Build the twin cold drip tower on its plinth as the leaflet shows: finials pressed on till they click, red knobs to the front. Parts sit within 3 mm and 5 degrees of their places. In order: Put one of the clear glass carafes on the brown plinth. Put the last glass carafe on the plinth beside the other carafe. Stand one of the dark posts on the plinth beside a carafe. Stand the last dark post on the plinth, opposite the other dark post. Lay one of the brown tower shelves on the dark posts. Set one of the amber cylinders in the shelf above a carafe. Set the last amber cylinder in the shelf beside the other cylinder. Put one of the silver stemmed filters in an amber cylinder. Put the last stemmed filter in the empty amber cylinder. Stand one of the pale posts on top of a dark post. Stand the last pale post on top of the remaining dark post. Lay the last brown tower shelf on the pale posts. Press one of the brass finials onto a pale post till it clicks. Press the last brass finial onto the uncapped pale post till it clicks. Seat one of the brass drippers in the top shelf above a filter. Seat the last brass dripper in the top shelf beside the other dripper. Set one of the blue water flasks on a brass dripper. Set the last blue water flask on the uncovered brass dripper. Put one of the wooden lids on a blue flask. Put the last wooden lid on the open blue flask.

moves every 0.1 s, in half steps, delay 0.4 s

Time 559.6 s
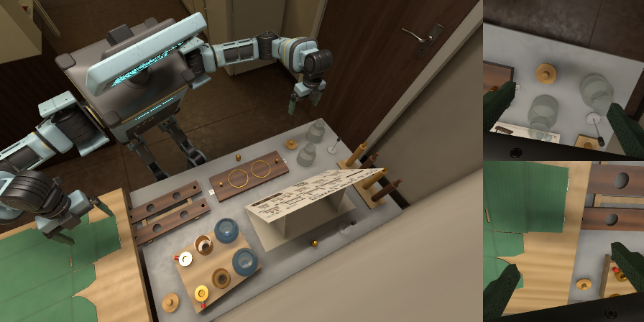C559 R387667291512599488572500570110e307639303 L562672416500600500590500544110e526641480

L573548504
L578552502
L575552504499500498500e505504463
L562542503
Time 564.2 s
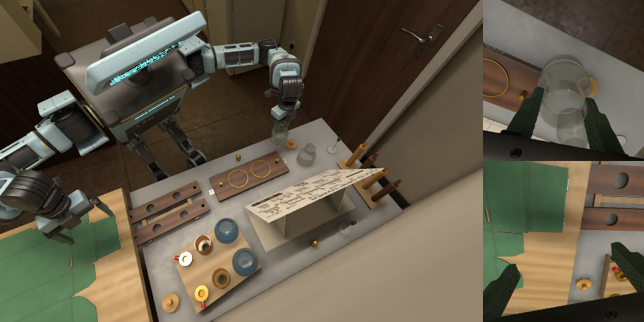C559 R387667291512599488572500570110e307638303 L535686399502600499578499563047e528645475

L442506483500494500500
L470504491
L491500497
hold
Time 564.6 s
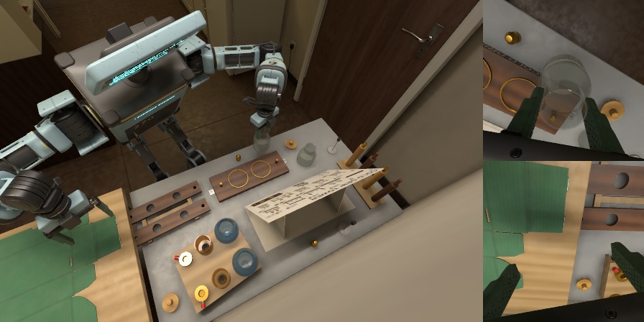C559 R387667291512599488572500570110e307638303 L516688393501600499573500569047e529646468

hold
R500496500 L500496500
R500486500e502496499 L500486500e497502499
R500474500e503488497 L500472500e497500497
R500464500498500501500e504476499 L500462500e496490495
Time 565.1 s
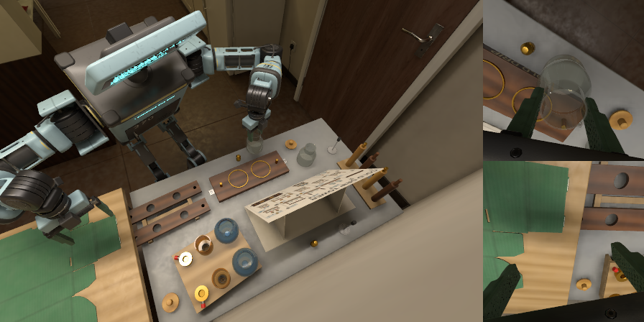C559 R387667291512599488572500570110e307638303 L512688392501600499572500570047e529646466

R498452501e507472496 L500452500e496484493
R498444501e507470496 L500444500e496478493
R500452500e506468498 L500450500499500498500e494474495
R502454499e504466499 L499454498e495470497
